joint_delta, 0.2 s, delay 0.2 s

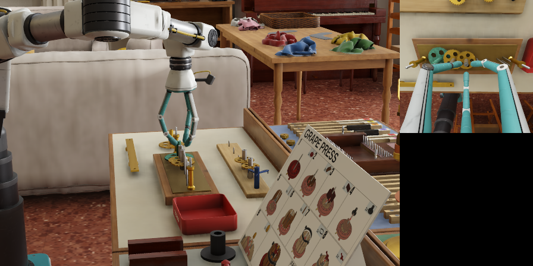R joints 118 55 -119 103 -81 76 -9, 521 -244 116, 0 0 -100, -61 -80 0, 26, tips 0 -19 199, 17 10 199, -17 9 199. Torso joints 255. Camera 84 -1965 616, 26 93 -26, 96 -28 -2

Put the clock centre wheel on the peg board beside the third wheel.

R472495495494482474503500t500501500i500500500m500500500
